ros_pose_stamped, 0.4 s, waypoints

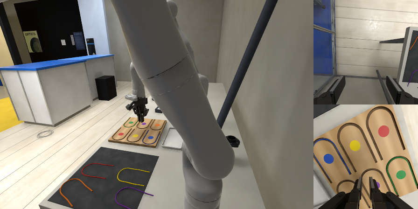R 401 -192 90, 0 0 -100, 88 -47 0, 16. L 446 606 228, 0 0 -100, 0 -100 0, 85. Camera 97 656 524, 21 -91 -36, -98 -21 -4
right_pose: {position: {x: 0.4007, y: -0.1916, z: 0.0895}, orientation: {x: -0.858, y: -0.513, z: 0.000, w: 0.000}}
right_gripper: {position: 0.0159}
left_pose: {position: {x: 0.4456, y: 0.6063, z: 0.2278}, orientation: {x: -1.000, y: 0.000, z: 0.000, w: 0.000}}
left_gripper: {position: 0.0854}

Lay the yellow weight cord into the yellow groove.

right_pose: {position: {x: 0.3393, y: -0.0576, z: 0.0890}, orientation: {x: -0.954, y: -0.301, z: 0.001, w: 0.000}}
left_pose: {position: {x: 0.4456, y: 0.6063, z: 0.2277}, orientation: {x: -1.000, y: 0.000, z: 0.000, w: 0.000}}
